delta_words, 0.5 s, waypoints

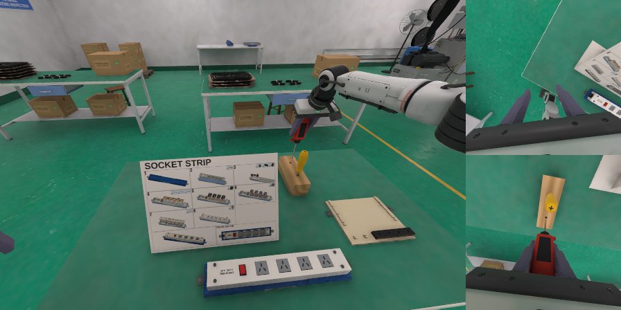R 271 361 621, -5 91 41, -99 0 -12, 42. L -398 282 103, 0 100 0, 72 0 70, 67. Base. Camera 1391, 0 61 79, 100 0 0

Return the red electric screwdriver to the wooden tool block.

R left 2 down 11 away 1 tipaway 1 close 10 L near 1
